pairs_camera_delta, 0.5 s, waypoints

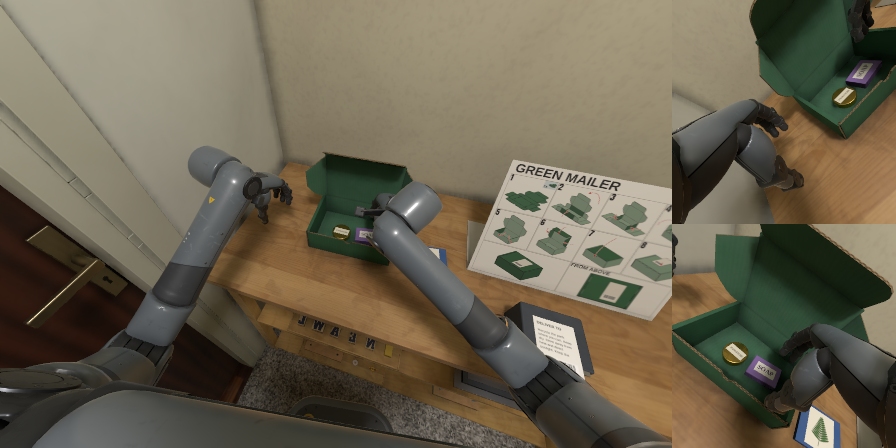R 105 4 650, -14 61 78, 12 -77 62, 65, tips 17 6 124, 27 87 125, 6 88 124, -16 88 121. L -162 -41 672, -1 65 76, -50 66 -57, 69, tips 16 -4 124, 27 -89 125, 6 -90 125, -16 -90 121. Base. Head 8 50. Camera 616, 0 -64 -77

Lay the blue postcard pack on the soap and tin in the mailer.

R: position x=+115 y=+31 z=-42 rotation rx=-1.0 ry=+2.8 rz=-7.2 grip=+6 thumb thumb_x=+0 thumb_y=-3 thumb_z=+0 index index_x=+0 index_y=+3 index_z=+0 middle middle_x=+0 middle_y=+4 middle_z=+0 ring ring_x=+0 ring_y=+3 ring_z=+0 | L: position x=+0 y=+0 z=+0 rotation rx=+0.0 ry=+0.0 rz=+0.0 grip=+1 thumb thumb_x=+0 thumb_y=+0 thumb_z=+0 index index_x=+0 index_y=+0 index_z=+0 middle middle_x=+0 middle_y=+0 middle_z=+0 ring ring_x=+0 ring_y=+0 ring_z=+0 | head pan=+0.2 tilt=+0.0
